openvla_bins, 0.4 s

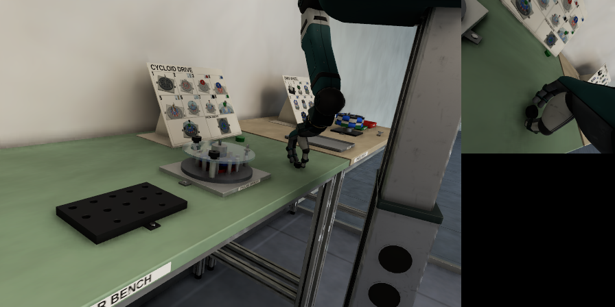R 217 24 1015, 4 94 34, -38 -30 88, 35, tips 16 22 124, 24 73 125, 6 73 125. Base. Camera 297, 12 -95 -27

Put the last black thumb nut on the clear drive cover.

128 131 129 128 128 128 87 128 131 128 128 125 128 128 125 128 128 128 128
